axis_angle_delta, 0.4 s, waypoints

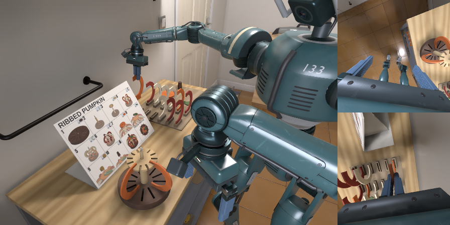R 296 -721 232, 13 8 -99, 54 -84 0, 6. L 477 109 327, 0 0 -100, 0 -100 0, 110. Base. Camera 686 334 719, -41 -73 -54, -87 49 -1

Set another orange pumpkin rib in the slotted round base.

right position: 1.0 7.5 6.6; rotation: -0.09 0.06 0.99 9.9; gripper: 0.0
left position: 0.0 0.0 0.0
base: 0.0 0.0 0.0
